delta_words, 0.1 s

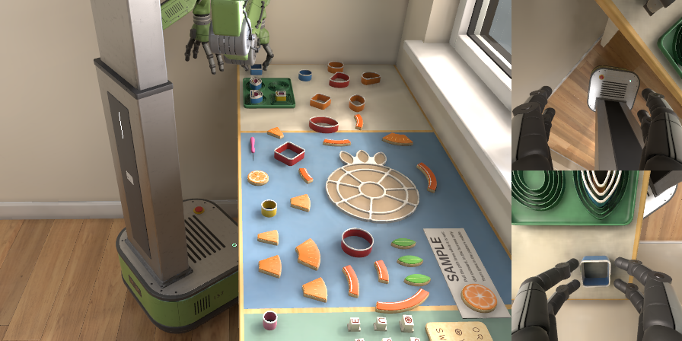R 14 795 1736, 0 100 0, -100 0 -6, 52, tips 18 -33 146, 18 34 146, -18 34 146, -18 -35 146. L -174 758 1671, 0 100 0, 70 0 -72, 126, tips 18 74 147, 18 -74 147, -18 -74 147, -18 74 147. Base. Camera 825, 1 60 80, 100 -2 0

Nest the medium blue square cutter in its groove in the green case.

R right 1 down 4 tipaway 0 close 2t500502500i500497500m500497500r500503500 L right 0 tipaway 0 B500500500
